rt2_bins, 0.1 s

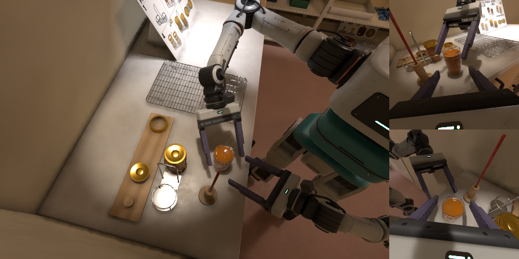R 416 -275 1004, 36 68 -64, 88 -47 -1, 100. L 401 -212 967, 11 -92 -37, -99 -12 0, 92. Base. Camera 671 -191 1621, -36 -32 -88, -71 70 4

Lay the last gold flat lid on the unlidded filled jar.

0 131 122 139 126 129 126 56 128 128 128 128 128 128 72 128 128 128
